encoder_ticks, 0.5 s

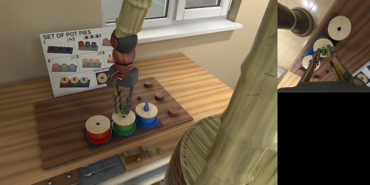R joints -19 9 59 88 -1 23 64, 474 156 120, 1 0 -100, 70 72 0, 23. Torso joints 424. Base. Camera -113 337 651, 74 -31 -59, -34 -94 6
1828,2152,2720,3049,2042,2313,2776,23,424,0,0,2048

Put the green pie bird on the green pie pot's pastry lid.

1828,2182,2720,3044,2041,2289,2776,20,429,0,0,2048
